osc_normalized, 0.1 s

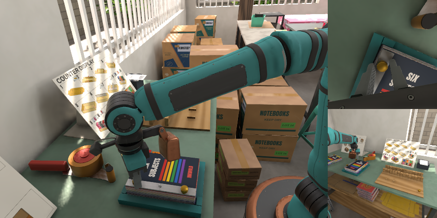R 734 39 890, 0 0 -100, 31 -95 0, 29. Base. Camera 669 472 1369, -5 -86 -51, -99 9 -5

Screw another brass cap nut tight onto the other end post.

[-0.001, -0.002, -0.002, 0.000, 0.000, 0.264, 0.39, 0.000, 0.000, 0.000]
